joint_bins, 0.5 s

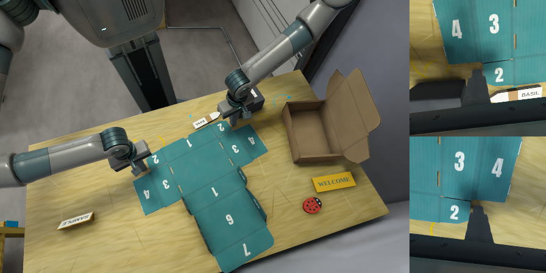R joints 65 41 -102 123 -122 77 -93, 425 -175 19, 0 0 -100, 1 -100 0, 0. L joints 81 45 -125 124 58 -62 91, 420 232 20, 0 0 -100, 2 -100 0, 0. Torso joints 808. Base. Camera 769 -34 836, -39 15 -91, 45 89 -5

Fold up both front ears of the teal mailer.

138 113 130 134 138 152 143 1 132 116 139 136 140 101 139 0 128 128 128 128
